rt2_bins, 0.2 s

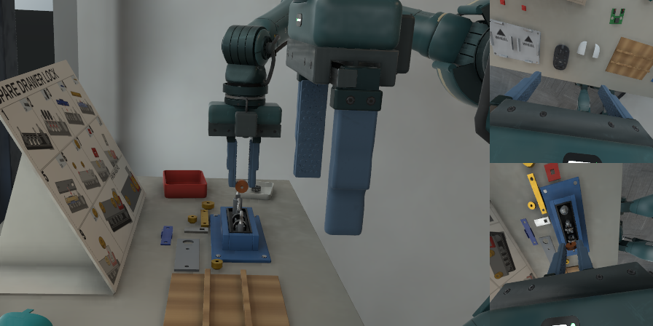R 454 -169 108, -1 0 -100, -100 -1 1, 20. L 438 342 253, 0 0 -100, 0 -100 0, 110. Base. Camera 521 709 360, -8 -97 -25, -100 7 5

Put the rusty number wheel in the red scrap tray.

0 129 126 129 128 128 128 213 128 128 128 128 128 128 0 128 128 128
